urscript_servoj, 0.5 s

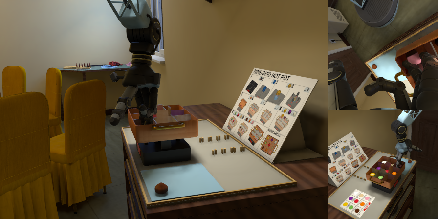R joints 53 51 58 118 -60 64 3, 564 -129 169, -21 -17 -96, 75 61 -27, 152, tips 0 -117 161, 30 103 172, 0 64 178, -30 -25 119. Torso joints 586. Camera 254 -1009 424, 40 89 -23, 90 -42 -4
servoj([0.9249, 0.8856, 1.0147, 2.0630, -1.0431, 1.1222, 0.0457])
rq_move(0)
set_thumb([0.000, -0.117, 0.161])
set_index([0.030, 0.103, 0.172])
set_middle([0.000, 0.064, 0.178])
set_ring([-0.030, -0.025, 0.119])
set_torso([0.586])

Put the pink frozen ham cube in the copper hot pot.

servoj([0.9133, 0.8981, 0.9952, 2.0657, -1.0620, 1.1042, 0.0585])
set_index([0.030, 0.089, 0.179])
set_middle([0.000, 0.078, 0.176])
set_ring([-0.030, -0.025, 0.120])
